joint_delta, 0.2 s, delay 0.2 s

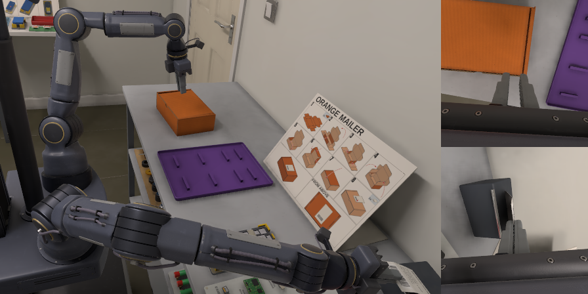R joints 52 44 36 51 19 15 -154, 703 -620 900, 95 -17 -25, 25 -4 97, 0. L joints -23 13 -8 78 -21 85 22, 470 213 961, 18 2 -98, 12 -99 0, 15. Torso joints 285. Base. Camera 126 -895 1479, 36 76 -54, 93 -36 12

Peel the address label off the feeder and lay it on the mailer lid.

R522460508540506502509499 L500501500500500500500500 B500500500
